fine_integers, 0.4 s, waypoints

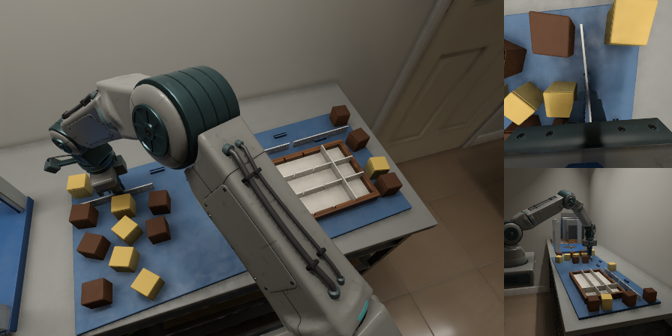R 591 333 50, 0 -1 -100, 100 5 0, 9. Base. Camera 130 134 696, 54 -18 -82, -31 -95 1
59089,33270,5044,21585,22697,-87,860,0,0,0

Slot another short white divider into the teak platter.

59142,33312,3597,21594,22684,-65,930,0,0,-1
